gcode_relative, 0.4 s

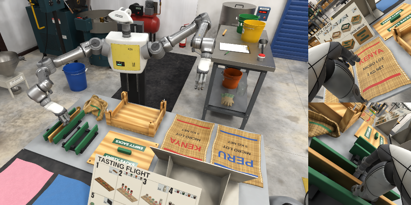R 707 -277 55, 3 10 -99, 24 97 11, 14, tips 16 35 135, 25 66 136, 7 65 136, -11 67 132. L 481 526 274, 0 -1 -100, -99 16 0, 104, tips 9 10 133, 25 -112 135, 6 -113 135, -11 -113 131. Base. Camera 1584 356 918, -80 -7 -60, -11 99 2

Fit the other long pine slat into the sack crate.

T1 G91 G1 X-1.1 Y-0.8 Z-1.7 A0.0 B0.0 C0.0 S14.0
